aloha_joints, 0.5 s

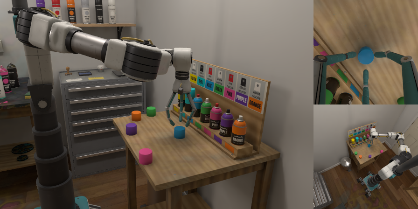R joints 73 50 -86 107 77 -85 -60, 556 -233 920, -1 0 -100, -46 89 0, 55, tips 0 -35 199, 28 16 199, -29 17 199. Torso joints 441. Base. Camera 50 -1131 1364, 38 87 -33, 92 -40 1
[1.280, 0.869, -1.497, 1.875, 1.341, -1.487, -1.044, 0.31, 0.000, -0.035, 0.199, 0.028, 0.016, 0.199, -0.029, 0.017, 0.199, 0.441, 0.000, 0.000, 0.000]

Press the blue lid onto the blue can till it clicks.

[1.266, 0.865, -1.505, 1.869, 1.324, -1.470, -1.071, 0.35, 0.000, -0.037, 0.200, 0.032, 0.019, 0.200, -0.032, 0.019, 0.200, 0.441, 0.000, 0.000, 0.000]
